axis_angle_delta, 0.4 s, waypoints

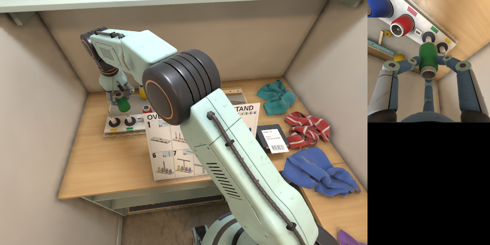R 560 406 207, 13 9 -99, -7 99 8, 35, tips 0 -26 146, 22 12 146, -22 13 146. Base. Camera 41 201 707, 58 -7 -81, -12 -99 0

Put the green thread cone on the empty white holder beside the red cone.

position: 0.1 0.2 -4.4; rotation: 0.99 -0.12 0.00 0.5; gripper: 2.1; thumb: 0.0 1.1 -0.4; index: -1.3 -0.9 -0.7; middle: 1.3 -0.7 -0.5
base: 0.0 0.0 0.0
